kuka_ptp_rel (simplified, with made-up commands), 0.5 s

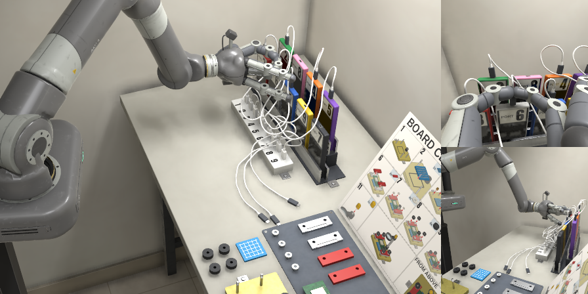R joints -56 60 -3 96 74 -82 99, 655 487 188, 99 15 -4, 15 -99 -4, 0, tips 0 -13 158, 30 122 160, 0 6 161, -30 126 156. Torso joints 844. Base. Camera 361 -1024 1251, 7 74 -67, 100 -9 1

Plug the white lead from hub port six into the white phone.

PTP_REL {A1 -0.19, A2 -2.14, A3 0.10, A4 1.60, A5 0.22, A6 0.17, A7 -0.60}
GRIP(17.5)
SET_thumb({thumb_x 0.0, thumb_y -7.3, thumb_z 1.0})
SET_index({index_x 0.0, index_y 2.5, index_z -1.5})
SET_middle({middle_x 0.0, middle_y 24.5, middle_z 8.6})
